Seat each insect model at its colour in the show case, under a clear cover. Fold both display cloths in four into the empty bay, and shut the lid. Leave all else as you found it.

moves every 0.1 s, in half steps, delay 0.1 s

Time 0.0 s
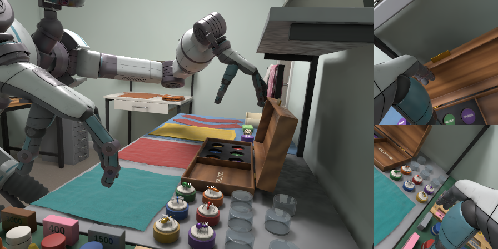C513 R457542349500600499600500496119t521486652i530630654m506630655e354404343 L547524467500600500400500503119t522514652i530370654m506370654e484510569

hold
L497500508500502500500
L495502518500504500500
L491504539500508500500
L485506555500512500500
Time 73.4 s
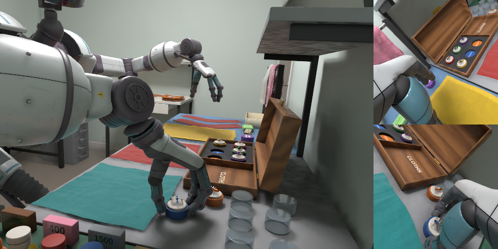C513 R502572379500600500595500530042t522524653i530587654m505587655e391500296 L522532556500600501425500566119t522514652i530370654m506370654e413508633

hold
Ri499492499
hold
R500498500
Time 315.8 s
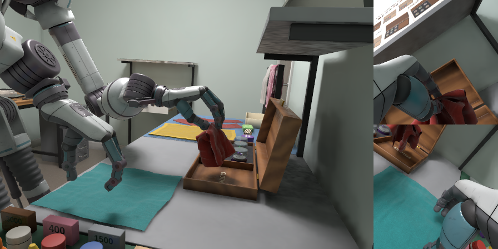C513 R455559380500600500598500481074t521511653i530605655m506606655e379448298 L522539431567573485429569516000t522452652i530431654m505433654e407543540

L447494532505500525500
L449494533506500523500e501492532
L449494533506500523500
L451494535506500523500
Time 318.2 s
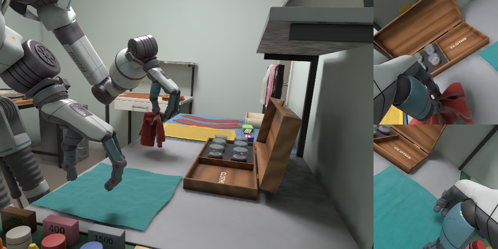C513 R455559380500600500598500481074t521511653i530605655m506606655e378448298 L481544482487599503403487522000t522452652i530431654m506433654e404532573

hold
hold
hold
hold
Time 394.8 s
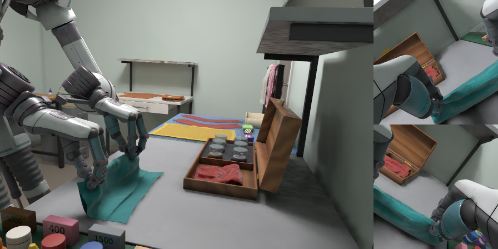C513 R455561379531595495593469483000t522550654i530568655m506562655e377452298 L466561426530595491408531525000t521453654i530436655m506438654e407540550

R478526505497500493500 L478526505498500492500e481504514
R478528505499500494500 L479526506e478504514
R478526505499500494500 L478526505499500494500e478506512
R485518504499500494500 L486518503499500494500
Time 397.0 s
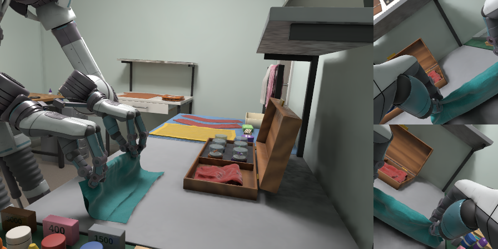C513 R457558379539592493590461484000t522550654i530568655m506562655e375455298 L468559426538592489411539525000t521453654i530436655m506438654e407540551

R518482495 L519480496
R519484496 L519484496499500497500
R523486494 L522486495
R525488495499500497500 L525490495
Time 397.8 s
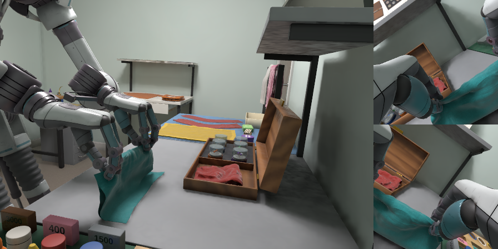C513 R466553377541591493590459484000t522550654i530568655m506562655e376453298 L477553424540591489412541524000t521453654i530436655m506438654e412539548

R512498496499500497500 L512498496e505496496
L507498497
hold
hold
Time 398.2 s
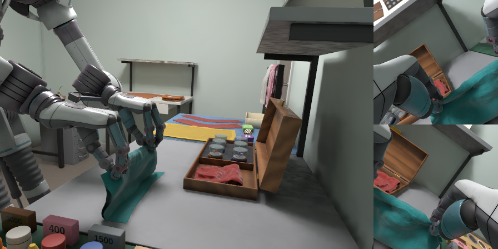C513 R469552376542590492589457484000t522550654i530568655m506562655e376453298 L480553423541591489413542524000t521453654i530436655m506438654e414537548

R502500501
hold
hold
hold
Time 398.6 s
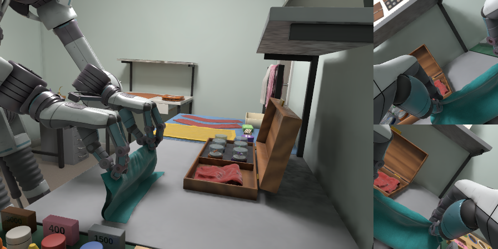C513 R469552376542590492589457484000t522550654i530568655m506562655e377453298 L480553423541591488413542524000t521453654i530436655m506438654e414537548

hold
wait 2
R503500499 L503500499
R507498497 L508500498
R512496496 L514498497
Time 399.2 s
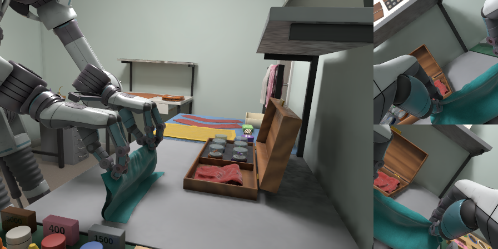C513 R469552376542590492589457484000t522550654i530568655m506562655e377453298 L480553423541591488413542524000t521453654i530436655m506438654e414537548

R517496497 L519496496
R517498497 L518498495
R514502497502500501500 L514502497
R501510498501500503500 L503508499501500503500
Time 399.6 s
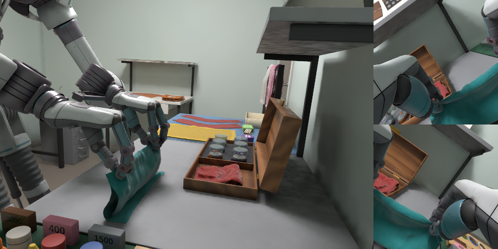C513 R472552375542591492589457484000t522550654i530568655m506562655e377453298 L483552422541591488413542524000t521453654i530436655m506438654e415537547

R491516503501500503500e511500502 L493514503
R483518503501500503500 L485518504501500503500
R485518504 L482520505
R483520503501500503500 L483520503501500503500
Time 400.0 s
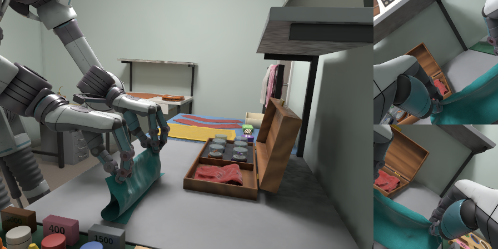C513 R471554375540591493590459484000t522550654i530568655m506562655e379453298 L482555423539591489412541525000t521453654i530436655m506438654e414537547

R482520505501500503500 L484520502e495504504
R483518503501500503500 L486518503501500503500
R485520504 L485520504
R485518504499500502500 L483518503
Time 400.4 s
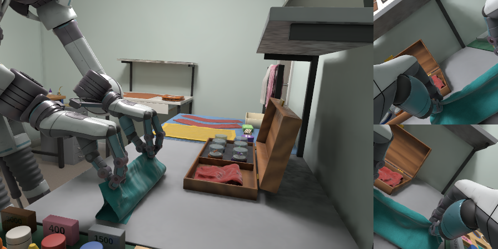C513 R467558376539592493590461483000t522550654i530568655m506562655e379454299 L479559423538592489411539525000t521453654i530436655m506438654e413538548

R483520503 L483520503
R483520503501500503500 L483520503501500503500
R484520502 L485520504
R486518503 L486518503
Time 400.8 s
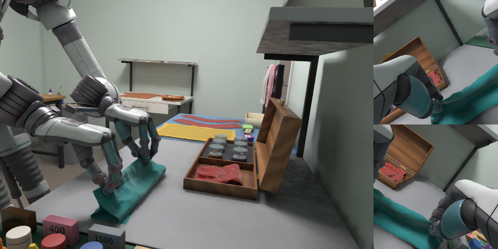C513 R464562377538592493591462483000t522550654i530568655m506562655e380456299 L476563424537592489411538525000t521453654i530436655m506438654e409540549

R486518503 L486518503
R489514502 L489514502
R492510502 L492510502
L496506502
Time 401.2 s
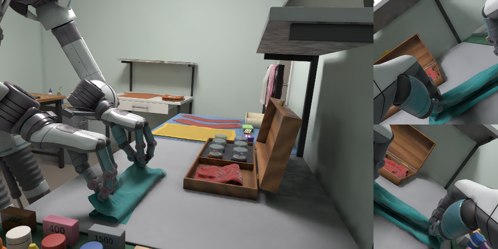C513 R462565377537593493591462483000t522550654i530568655m506562655e380458300 L473566425536593489411538525000t521453654i530436655m506438654e407541550

Le504498501
L500500500
hold
hold
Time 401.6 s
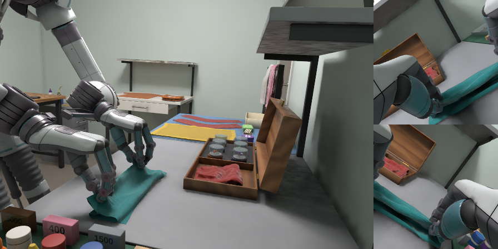C513 R461566378537593493591462483000t522550654i530568655m506562655e380458300 L472567425537592489411538525000t521453654i530436655m506438654e407540550

R497500501 L497500501
R494500501 L492502502
R489502502 L486502503
R486502503 L483502503
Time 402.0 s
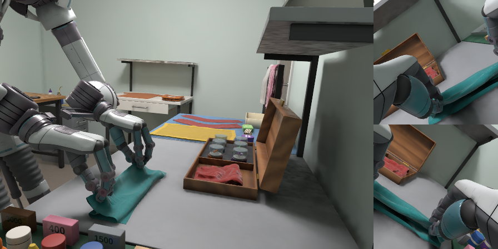C513 R461566378537593493591462483000t522550654i530568655m506562655e380458300 L471567425536593489411538525000t521453654i530436655m506438654e407541551

R485502504 L481500504
R486502503 L481502504
R489502502e504498501 L485502504
R492500502 L491502503
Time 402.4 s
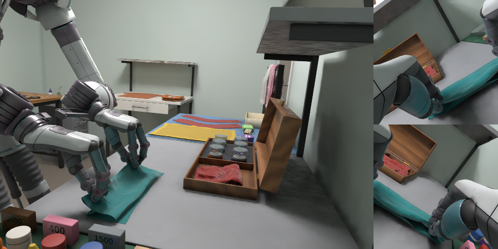C513 R458567378537593493591462483000t522550654i530568655m506562655e379459300 L468567426536592489411538525000t521453654i530436655m506438654e404541551

hold
hold
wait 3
R497502501501500503500t501516494i499490496m500496497 L497500501501500503500t502484495i499511496m500502499
R494502501501500506500t500502497i500501498m499507499 L497500501502500504500t501497498i500498500m499491501
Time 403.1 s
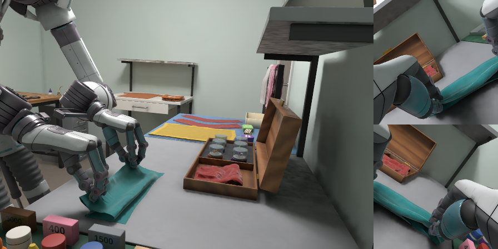C513 R457567379537593493591462483000t522550654i530568655m506562655e380458300 L467567426536593489411538525000t521453654i530436655m506438654e403542552

R494500501501500506500t500483499i500517500m500517500 L494500501503500507500t501514499i500481500m499478501e507496497
R496500502501500506500t500476500i500518500m500522500 L494502501t501523500i500476499m500473501e507496497
R497500501501500506500t500476500i500519500m500522500 L494500501501500506500t500522500i500477499m500482500
R496502499501500506500t500487500 L494504501501500506500m500491500
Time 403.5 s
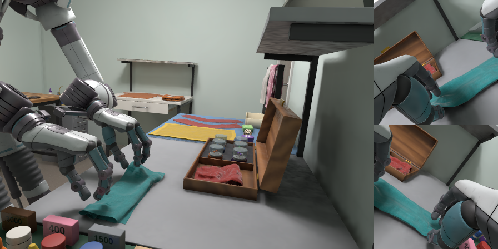C513 R456567379533594494593466483030t522533654i530584655m506581654e379457299 L466567426533594491410534525033t521469654i530417655m506413655e404541551

R496500499501500506500t500495500 L497500501501500506500t500504500
R494502501501500506500i500501500 L494500501501500506500
R494500501501500506500 L494500501501500506500
R494500501501500506500 L494500501501500506500
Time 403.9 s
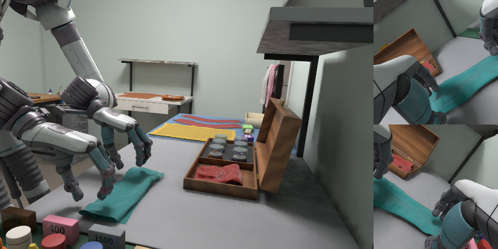C513 R455567379530595495594470483046t522524653i530591654m505591654e379457299 L464568427529595491408531525047t521476654i530409655m506408655e404541551

R496500499501500506500 L496502502503500507500
R494500501501500506500 L494500501
R494500501501500506500 L494500501501500506500
R494500501501500506500 L494500501501500506500
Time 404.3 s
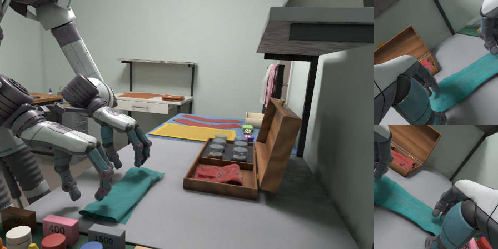C513 R453567379526596496595473483046t522524653i530591654m505591654e378456299 L463568427526596492407527526047t521476654i530408655m506408655e405541551

R494500501501500506500 L496500502503500507500
R496500502501500506500 L496500502
R496500502501500506500 L496500502501500506500
R497500501501500506500 L494500501501500506500
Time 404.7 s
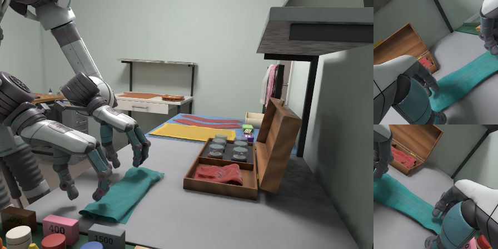C513 R452567380522597496596477482046t522524653i530591654m505591654e377455299 L462568427522597494406523526047t521476654i530408655m506408655e405541550

R497498501
hold
hold
hold
R503498499499500502500t500505500i500497500m500497500 L503496499501500503500t500494500i500503500m500504500
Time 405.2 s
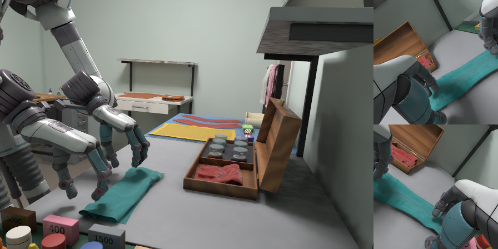C513 R452567380521598497596479482046t522524653i530591654m505591654e377454298 L462568427520598494406521526047t521476654i530408655m506408655e405542550

R505492496499500504500t500506500i500495500m500495500 L507492500501500506500t500493500i500505500m500506500
R511486495502500508500t500506500m500495500 L512486501503500509500t500493500i500505500m500506500
R513482494502500511500t500504500i500495500m500495500 L514482500505500511500i500505500m500504500
R519482493501502513500t500503499i500498500m500499500 L520482499505500511500t500496499i500502500m500502499e530488484
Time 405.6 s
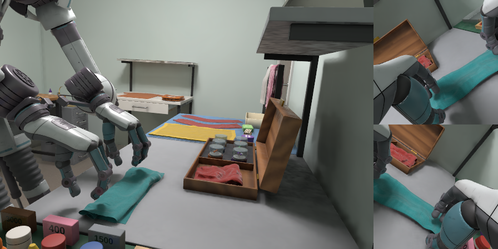C513 R453565379517599497597483482035t522530653i530586654m506586654e377453298 L463566428516599496405517526034t521469654i530414655m506415655e407541549

R521486494501502513500t499500500m500499500 L522486495502500511500t500499500e530488484
R526492493501500510500t500502500i500499500 L526494493503500509500i500501500
R528500494502500508500t500507499i500496499m500497499 L528498494502500508500t500501500
R529500493503500507500t500501500i500499500m500499500 L530500494502500508500
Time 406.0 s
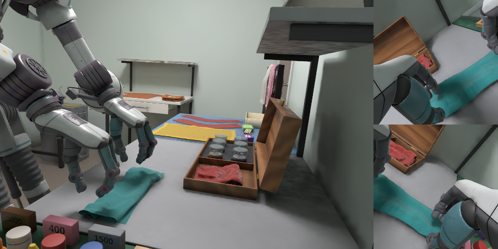C513 R457563378509600498598491482031t522533653i530584654m506585654e377451298 L467564427509600498404509527031t521467653i530416655m506416654e412539545

R528500494501500506500t500498500 L529500493502500508500
R529500493500500507500 L529500493503500507500
R528502494502500508500 L529502493501500506500
R526506493503500507500 L528506494501500506500
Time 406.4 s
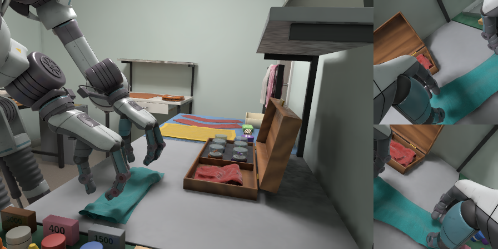C513 R462563377504600499598496481030t522533653i530583654m506584654e380451298 L473564426504600499404504527031t521467653i530416655m506416654e416538542

R522512495501500506500 L525512495501500506500
R519516496 L522516495501500506500
R517520497501500503500e524502507 L517520497e511494495
R509524497501500503500 L511524498
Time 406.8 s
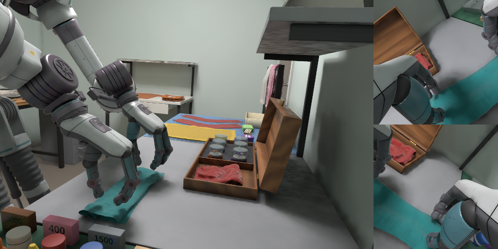C513 R467566376500600500598500481030t522532653i530583654m506584654e384451299 L478567425500600500404500527031t521467653i530416655m506416654e418537540

R506526499 L503528499500500500500
R497528501 L500528500
R497526501 L497526501
R498518499 L500518500
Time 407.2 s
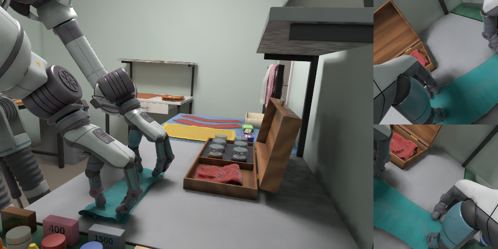C513 R467571376499600500598501481030t522532653i530583654m506584654e387452300 L478572424499600500404499527031t521467653i530416655m506416654e418537540

R500514500 L500514500
hold
L500506500
hold
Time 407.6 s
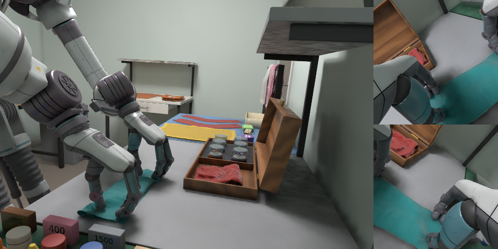C513 R467573376500600500598500481030t521532653i530583654m506583654e388453301 L478574424499600500404499527031t521467653i530417654m506416654e417538540

Lt500501500
Rt500500501i500501501
Rt500503500i500498500m500497500 Lt500497500i500503500m500502500
Rt500505500i500496500m500496500 Lt500496500i500504500m500504500
Rt500506500i500495500m500496500 Li500505500
Ri500496500m500496500 Lt500496500i500505500m500504500
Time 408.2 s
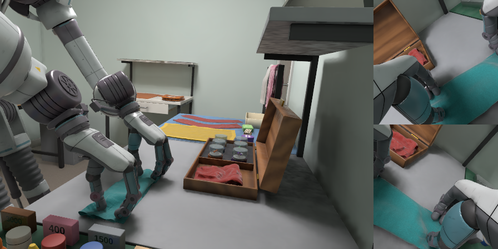C513 R467573376500600500598500481025t521535653i530581654m506580654e388454301 L478574424499600500404500527026t521465653i530419654m506419654e417538540

Rt500505500i500495500m500496500 Lt500496500i500505500m500504500
Rt500505500i500495500m500496500 Lt500496500i500505500m500504500
Rt500506500i500495500m500496500 Lt500496500i500505500m500504500
Rt500506500i500495500m500496501 Lt500495500i500505500m500504501
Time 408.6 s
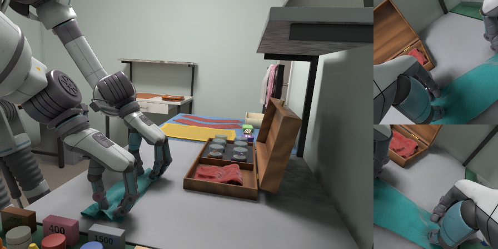C513 R467573376500600500598500481015t521540654i530575655m506575654e388453301 L478574424499600500404500527018t521462653i530425655m506424654e417538540

Rt500506499i500495500m500496500 Lt500495500i500506500m500504501
Rt500506499i500495500m500495500 Lt500495500i500506500m500505500
Rt500505500i500494500m500495500 Lt501494500i500507500m500506500
Rt500504500i500494500m500495500 Lt501494500i500507500m500506500
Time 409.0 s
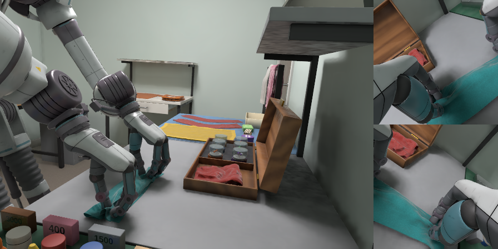C513 R467573376500600500598500481003t521546653i530570655m506570654e388453301 L478574424500600500404500527008t521458654i530431655m506429655e417538540

Rt500505500i500493500m500495500 Lt500493500i500508499m500506500
Rt500506499i500494499m500495500 Lt500493499m500506499
Ri500498499m500494500 Lt500497499m500503499
Rt500506498i500494498m500498499 Lt501493498i500506498
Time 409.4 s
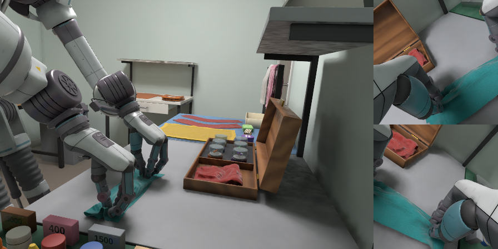C513 R467573376500600500598500481000t521547654i530566656m505565655e388453301 L478573424499600500404499527000t521454654i530436655m506436655e417538540

Rt501510497i500492497m501497498 Lt501489497i499508497m500502499
Rt501513496i500490497 Lt501488497i499509497
hold
hold
Lt501488496
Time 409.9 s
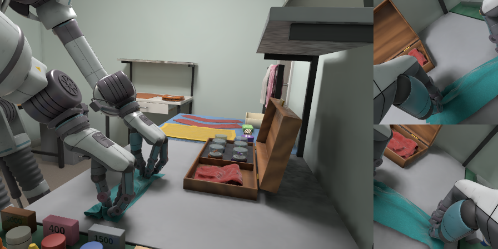C513 R467573376500600500598500481000t521547654i531565655m506565655e388453301 L478574424499600500404499527000t521454654i530437655m505437654e417538540

Lm501502499
hold
hold
Lm500502499
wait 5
R498504499t501517495i499489496m500495498 L502504501t502484495i499511496m500503499
R498500499t502519494i499488495m500495497 L502500501t502482494i499512495m500504498
R498494499 L500492500
R499486502m500495498 L500484500
R499478502i498487495m500496498 L497478501
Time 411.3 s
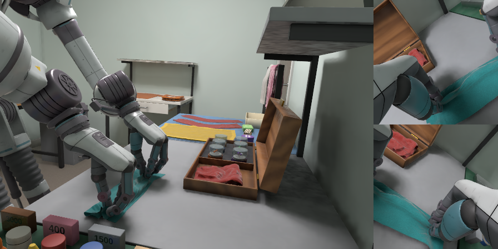C513 R467572376499600500598501481000t521549654i531565656m506563654e387453301 L478573424499600500404499527000t521453654i530437655m506438654e417538540

R496478502 L497476501
R496478502 L496478499
R496478502 L496478499
R497478501 L496480499e510494499
